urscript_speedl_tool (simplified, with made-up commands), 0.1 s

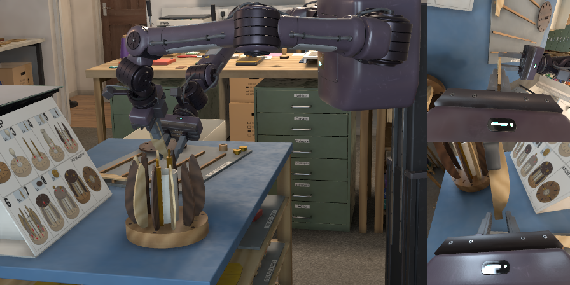R -136 468 1791, -32 60 -73, -93 -7 35, 31. L -154 393 1727, 16 80 58, 32 -60 74, 4. Base. Camera 574, -1 24 97, 100 4 0

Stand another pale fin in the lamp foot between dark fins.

right: speedl(in_tool([-0.004, 0.008, -0.077, 0.00, -0.01, 0.07]), a=5)
right: rq_move(184)
left: speedl(in_tool([-0.043, -0.001, -0.021, 0.10, 0.08, -0.41]), a=5)
left: rq_move(255)
set_base([0.000, 0.000, 0.00])
